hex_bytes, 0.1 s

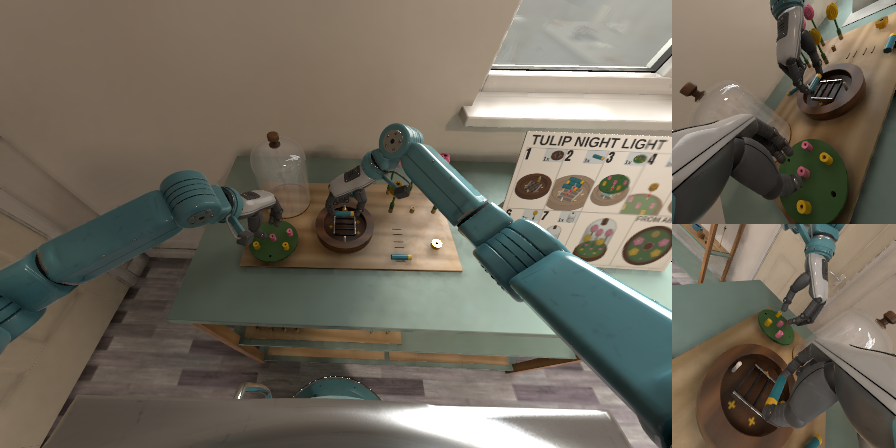R 23 486 398, 0 100 0, -100 0 2, 29, tips 15 17 124, 15 76 125, 6 45 63. L -160 474 338, 0 100 0, -44 0 -90, 28, tips 15 -25 124, 23 -68 125, 6 -68 125. Base. Camera 548, 0 80 59, 100 0 0

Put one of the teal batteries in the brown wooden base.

8067FB8397F28007E3DBC800800800800800800800800800800800800800800800B4F800800800800800800800800800800800800
